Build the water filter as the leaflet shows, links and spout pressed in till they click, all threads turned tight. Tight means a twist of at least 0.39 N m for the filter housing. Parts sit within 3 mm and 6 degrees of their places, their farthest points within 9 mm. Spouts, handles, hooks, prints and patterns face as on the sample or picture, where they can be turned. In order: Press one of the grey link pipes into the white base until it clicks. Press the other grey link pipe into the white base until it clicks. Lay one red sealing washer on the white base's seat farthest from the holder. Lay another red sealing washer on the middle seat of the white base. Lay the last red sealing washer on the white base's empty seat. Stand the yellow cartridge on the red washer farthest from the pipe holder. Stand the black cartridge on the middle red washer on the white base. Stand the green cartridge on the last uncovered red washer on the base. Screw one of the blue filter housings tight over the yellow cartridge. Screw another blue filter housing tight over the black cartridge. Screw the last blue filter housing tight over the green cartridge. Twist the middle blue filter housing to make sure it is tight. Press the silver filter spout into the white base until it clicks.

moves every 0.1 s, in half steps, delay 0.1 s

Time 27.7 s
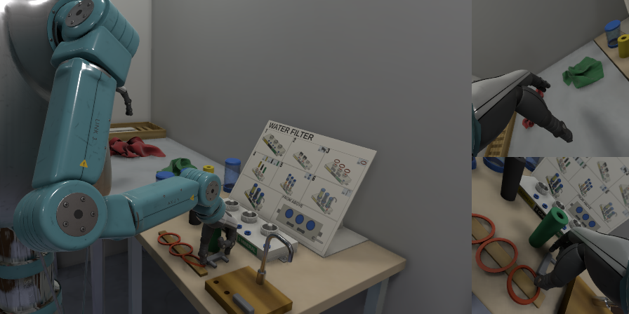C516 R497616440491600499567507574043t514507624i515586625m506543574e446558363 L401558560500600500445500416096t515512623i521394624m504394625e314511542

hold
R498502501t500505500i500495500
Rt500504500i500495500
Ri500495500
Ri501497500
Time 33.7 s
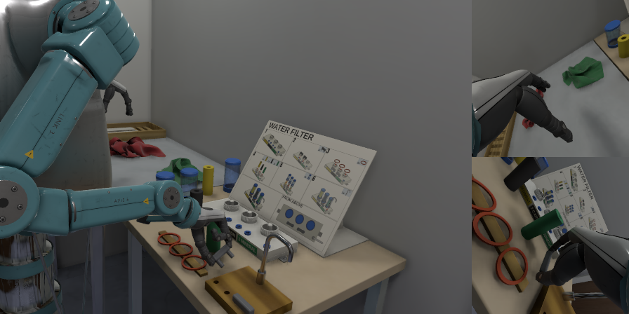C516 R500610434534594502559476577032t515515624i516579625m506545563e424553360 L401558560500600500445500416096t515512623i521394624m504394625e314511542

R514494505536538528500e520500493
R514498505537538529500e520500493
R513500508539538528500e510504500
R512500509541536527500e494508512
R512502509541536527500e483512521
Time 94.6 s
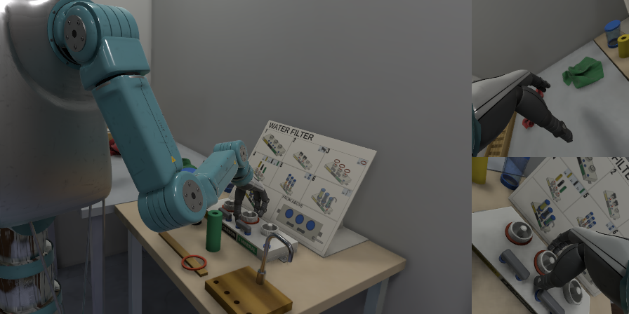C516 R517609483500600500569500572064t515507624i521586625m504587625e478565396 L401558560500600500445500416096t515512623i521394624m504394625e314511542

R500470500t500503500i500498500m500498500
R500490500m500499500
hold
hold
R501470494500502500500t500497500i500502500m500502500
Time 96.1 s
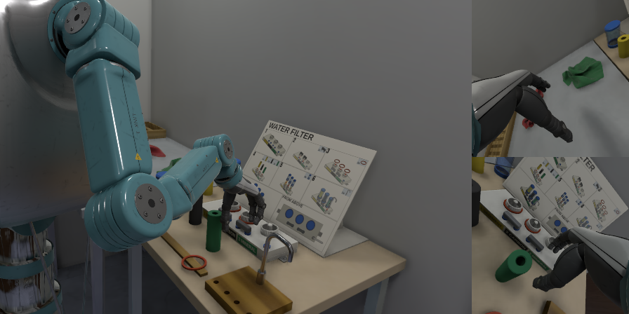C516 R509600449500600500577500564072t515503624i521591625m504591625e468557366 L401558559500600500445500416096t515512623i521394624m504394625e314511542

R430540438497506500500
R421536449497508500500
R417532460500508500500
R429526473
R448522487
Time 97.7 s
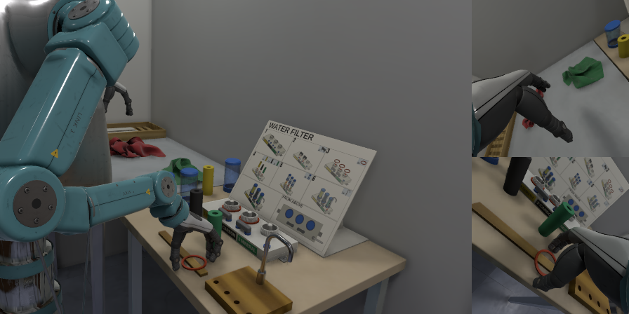C516 R485616433500600500581500558072t515503624i521591625m504591625e434551355 L401558560500600500445500416096t515512623i521394624m504394625e314511542

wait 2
Rt500505500i500496500m500497500
Rt500511500i500491500m500492500
Rt500514500i500487500m500488500
Rt500513500i500487500m500488500
Rt500500501i500499500m500499500
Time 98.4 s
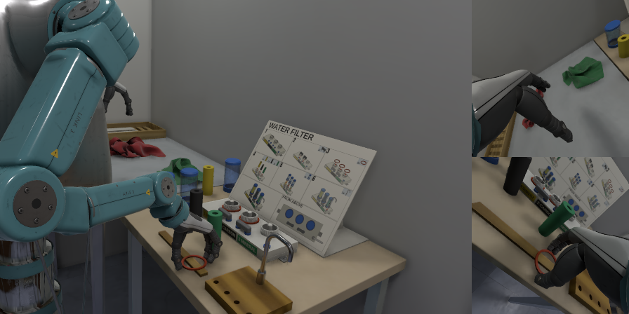C516 R485616433500600500581500558055t515512624i521582625m504583625e434551355 L401558560500600500445500416096t515512623i521394624m504394625e314511542

Rt500504500i500497500m500499500
Rt501510498i500494499m500497499
Rt501514498i500490499m500494499
Rt501512498i500492499m500495499
Rt500508499i500494499m500495500
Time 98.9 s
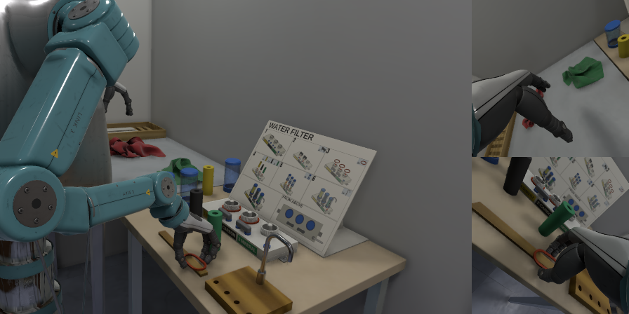C516 R485616433500600500581500558034t516525623i521572625m504576625e434551355 L401558560500600500445500416096t515512623i521394624m504394625e314511542

Ri500495499m500496500
Rt500501500i500498500m500497500
Rt500498501m500498500
R500496500t500497501i500501501
R507476502t500497501i500501501m500499501
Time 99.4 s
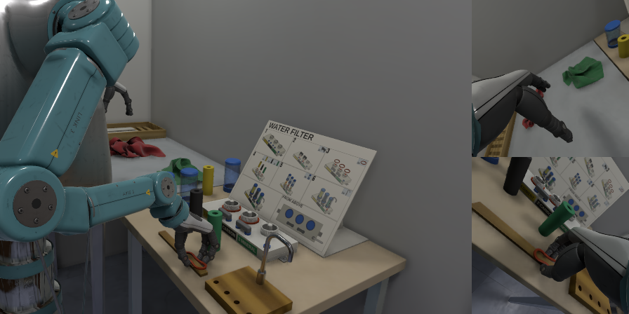C516 R485616433500600500581500558022t516531623i521566624m504570624e434551355 L401558560500600500445500416096t515512623i521394624m504394625e314511542

R518454504t500497501e532494489
R546446511
R572450518
R587458529m500499500
R590468539
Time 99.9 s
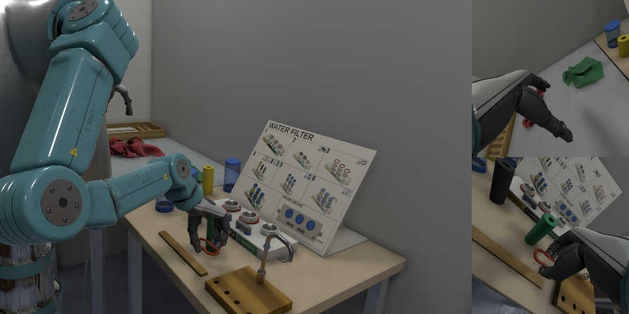C516 R494606436500600500581500558026t516527624i521567625m504569625e446551354 L401558559500600500445500416096t515512623i521394624m504394625e314511542

R590478549
R586484557
R581488564
R576494570500500500500
R568502576
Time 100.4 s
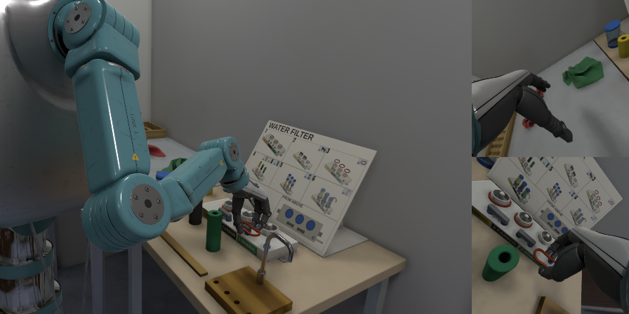C516 R517600449500600500581500558026t516527624i521567625m504569625e469557368 L401558560500600500445500416096t515512623i521394624m504394625e314511542

R558508576
R538518557
R520526533
R506520515
R501508504
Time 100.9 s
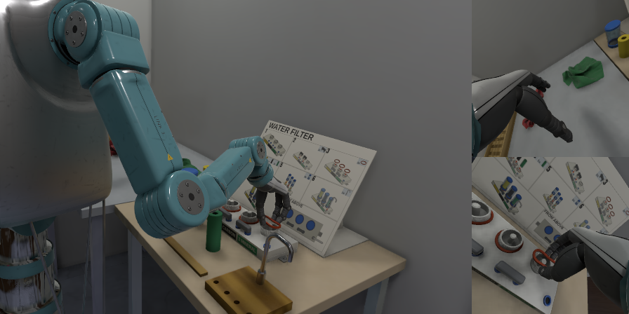C516 R530603465499600499581501558026t516527624i521567625m504569625e480561385 L402558560500600500445500416096t515512623i521394624m504394625e314511542

hold
hold
hold
Rt500499500i500501500m500501500
Rt500494500i500506500m500505500
R497502500t500489500i500511500m500510500
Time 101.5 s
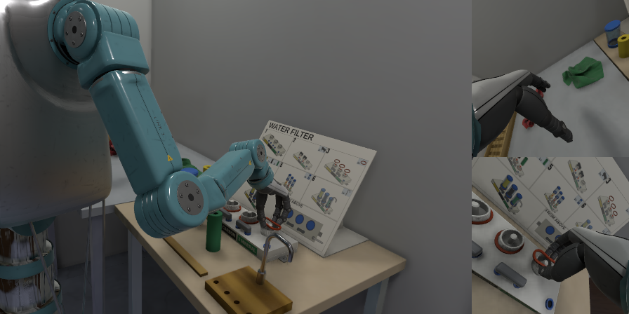C516 R530604466500600500581500558027t515526624i521568625m504569625e479562386 L401558560500600500445500416096t515512623i521394624m504394625e314511542

R497504500t500488500i500511500m500510500
R500508500
R502512499
R500512500
R500514500
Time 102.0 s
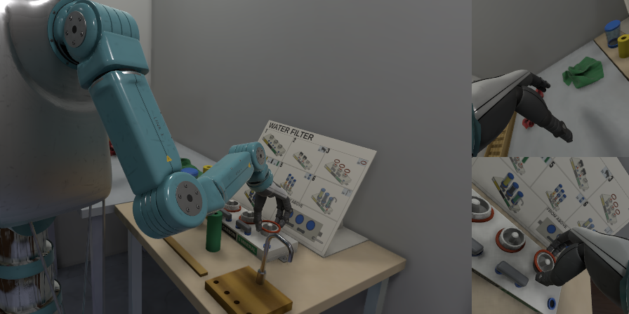C516 R530606466500600500581500558051t515513624i521580625m504580625e479562386 L401558560500600500445500416096t515512623i521394624m504394625e314511542

R500514500
R500512500
R500508500
hold
hold
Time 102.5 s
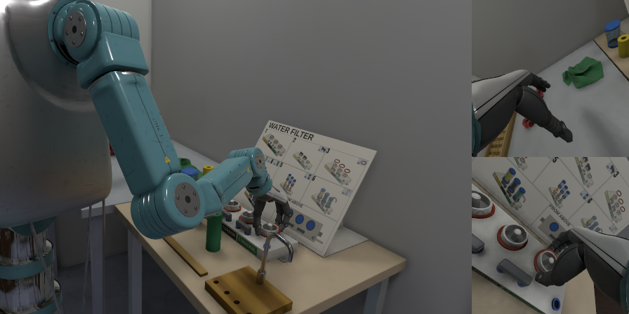C516 R530609466500600500581500558052t515513624i521580625m504580625e478562386 L401558560500600500445500416096t515512623i521394624m504394625e314511542

Rt500498500i500502500m500503500
Rt500494500i500506500m500507500
Rm500508500
Rm500507500
hold
Rm500499500
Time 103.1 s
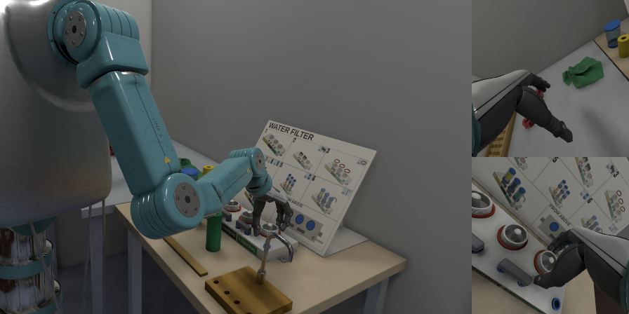C516 R530609466500600500581500558064t515508624i521586625m504588625e478562386 L401558560500600500445500416096t515512623i521394624m504394625e314511542

hold
hold
R498476501t500502500i500499500m499500500
R498454507t500506500i500496500m500499500
R485450529t500502500i500499500m500498500
R468460554
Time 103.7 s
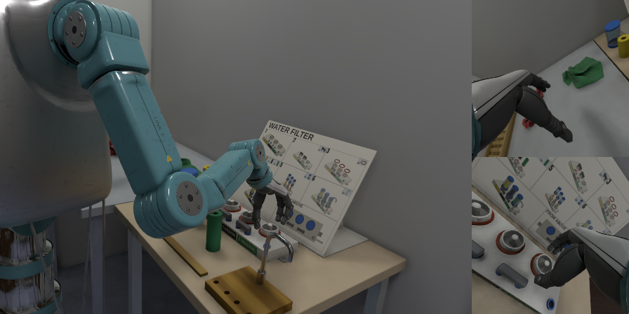C516 R529603467500600500581500558060t515510624i521584625m504587625e479562386 L401558559500600500445500416096t515512623i521394624m504394625e314511542

R455468577m500498500
R451470588
R448474590
R446478591
R446480591e491502587
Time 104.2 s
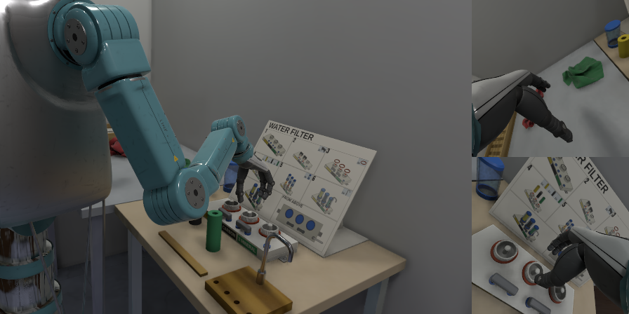C516 R517595488500600500581500558060t515510624i521584625m504585625e478566403 L401558560500600500445500416096t515512623i521394624m504394625e314511542

R447480593
R447482593
R445482592e491486584
R445484592e512472579
R447486593e522460576
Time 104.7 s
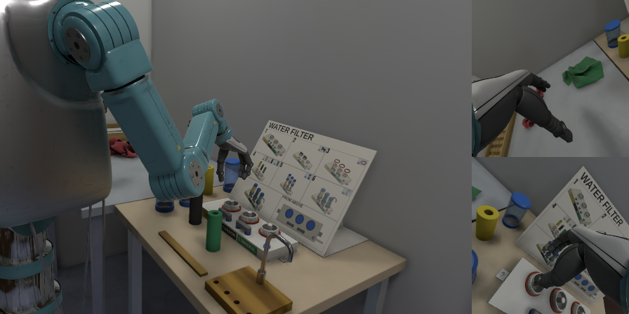C516 R502590513500600500581500558060t515510624i521584625m504585625e475565427 L401558560500600500445500416096t515512623i521394624m504394625e314511542

R447488593e520452580
R446490591e502454582
R448494590e476460581
R450500586
R461512565
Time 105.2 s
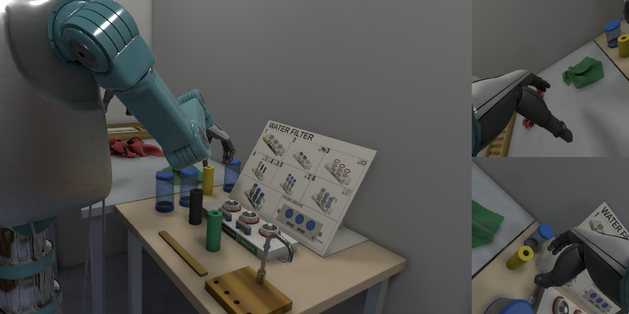C516 R488588538500600499581500558060t515510624i521585625m504585625e476553449 L401558560500600500445500416096t515512623i521394624m504394625e314511542

R477520540
R491516517
hold
hold
hold
hold
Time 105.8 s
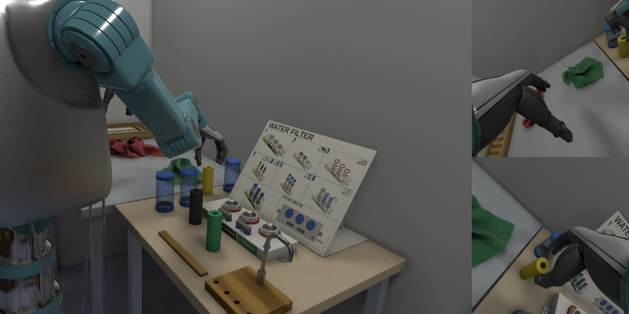C516 R484590545500600500581500558060t515510624i521585625m504585625e470549457 L401558559500600500445500416096t515512623i521394624m504394625e314511542

R500520497t500505500i500495500m500495500
R496538495
R498544497t500505500i500495500m500495500
R499536498t500504500i500495500m500495500
R500522500t500504500i500495500m500495500
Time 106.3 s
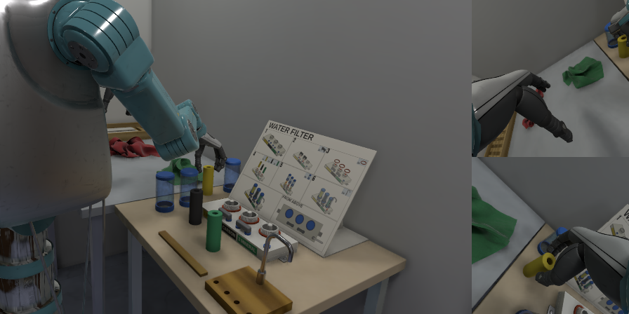C516 R484598544500600500581500558050t515514624i521579625m504579625e469551456 L401558560500600500445500416096t515512623i521394624m504394625e314511542

Rt500504500i500495500m500495500
Rt500504500i500495500m500495500
Rt500504500i500495500m500495500
Rt500504500i500496500m500495500
Rt500504500i500496500m500495500
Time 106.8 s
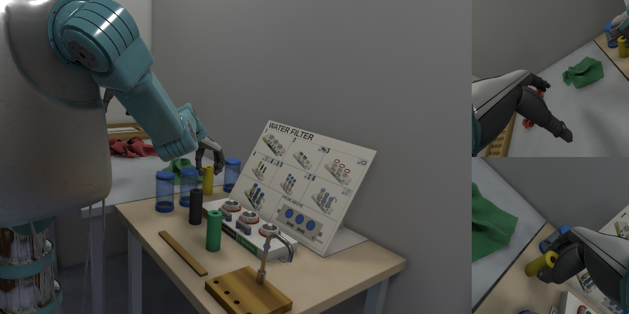C516 R484600544500600500581500558036t516520624i521571625m504571625e468551456 L401558560500600500445500416096t515512623i521394624m504394625e314511542

Rt500504500i500496500m500495500
Rt499499500i500496500m500499500
Rt500501500i500499500m500499500
Rt500509498i500496499m500497499
R500496497t501518496i500492498m500495498
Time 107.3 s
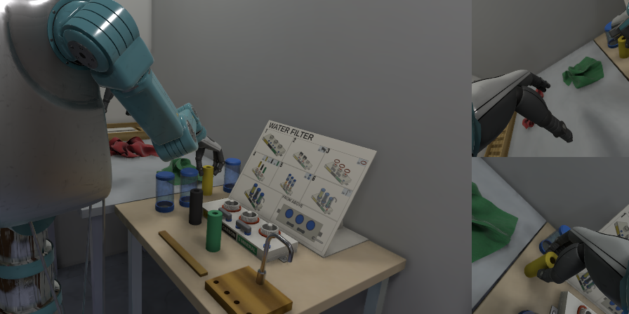C516 R484599544500600500581500558032t515521625i521568625m504568626e468551456 L401558560500600500445500416096t515512623i521394624m504394625e314511542

R506476485t502521495i499489497m500493498
R514454469m500493497
R529444445t501519495i499487496m500491497
R536442425e552520440
R542446413e555516430
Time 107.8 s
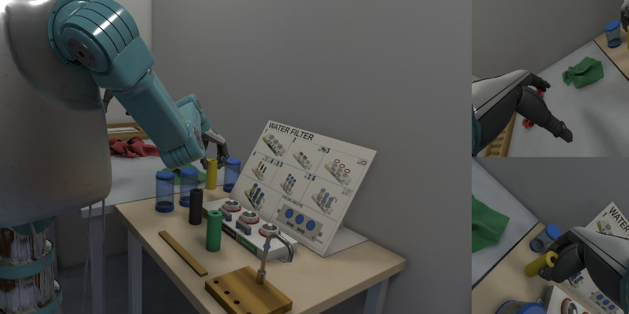C516 R488590536500600500581500558028t516524624i521567625m503567625e473554451 L401558560500600500445500416096t515512623i521394624m504394625e314511542

R545452408e551512428
R547460407
R546468405
R544482409
R541498419
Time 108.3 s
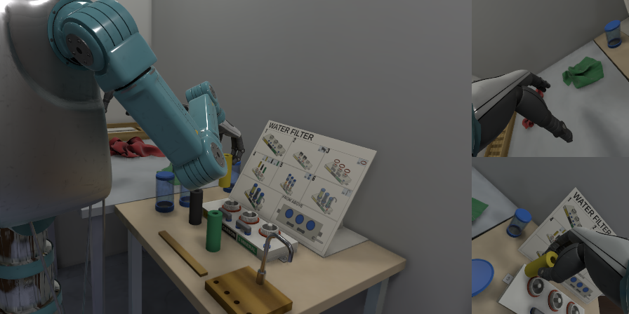C516 R500579511500600501581500559028t516524624i521567625m503567625e486557431 L401558560500600500445500416096t515512623i521394624m504394625e314511542

R528522444
R515538471
R506528491
R502510499
hold
